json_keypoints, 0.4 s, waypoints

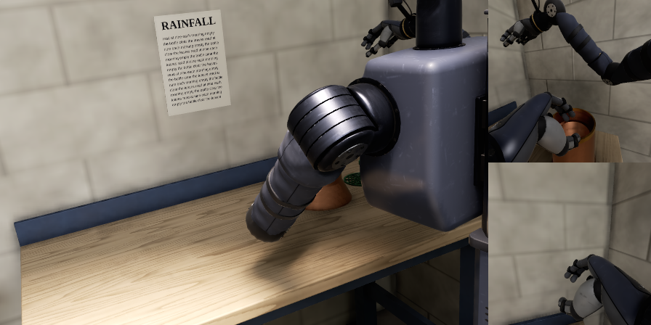R 609 -416 1131, 67 36 -65, 70 -59 40, 37, tips 15 21 124, 24 73 125, 6 73 125, -10 40 66, -22 39 59. L 324 -280 909, -39 -60 -70, -48 78 -41, 30, tips 15 -24 124, 24 -69 125, 6 -69 125, -10 -41 66, -21 -39 59. Base. Camera -479 705 1294, 82 -48 -30, -53 -84 -12
{"right": {"points": [528.3, -459.7, 1208.9, 588.5, -399.6, 1119.6, 628.7, -433.0, 1142.4], "thumb": [14.9, 20.9, 123.8], "index": [24.3, 72.9, 125.4], "middle": [6.1, 73.0, 124.9], "ring": [-9.5, 40.3, 66.2], "little": [-21.7, 39.5, 59.0]}, "left": {"points": [370.2, -207.5, 993.1, 311.6, -260.3, 899.3, 335.8, -299.5, 919.7], "thumb": [14.7, -24.0, 124.0], "index": [23.7, -69.4, 125.2], "middle": [6.2, -69.2, 124.8], "ring": [-10.0, -40.5, 65.9], "little": [-21.1, -39.4, 59.5]}, "base": [0.0, 0.0, 0.000]}

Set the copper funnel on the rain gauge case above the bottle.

{"right": {"points": [528.4, -460.1, 1208.7, 588.6, -400.0, 1119.4, 628.7, -433.3, 1142.2], "thumb": [15.1, 21.1, 123.9], "index": [24.1, 72.0, 125.4], "middle": [6.1, 73.0, 125.0], "ring": [-9.6, 40.2, 65.5], "little": [-21.4, 39.5, 58.6]}, "left": {"points": [369.5, -206.6, 932.0, 310.4, -258.9, 838.1, 334.1, -298.0, 858.3], "thumb": [14.8, -23.9, 124.0], "index": [23.6, -69.5, 125.2], "middle": [6.2, -69.3, 124.8], "ring": [-10.1, -40.5, 66.0], "little": [-20.8, -39.5, 59.5]}}
